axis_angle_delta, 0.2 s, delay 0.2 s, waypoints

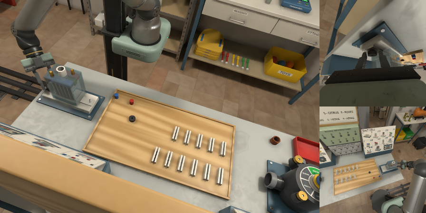R -226 -455 56, 53 -43 -73, 62 78 -1, 36. Base. Camera 296 -895 757, -7 59 -81, 95 28 13

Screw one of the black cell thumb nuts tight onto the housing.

position: 0.0 0.0 -0.1; rotation: 0.01 0.00 1.00 49.5
base: -0.1 0.0 0.0
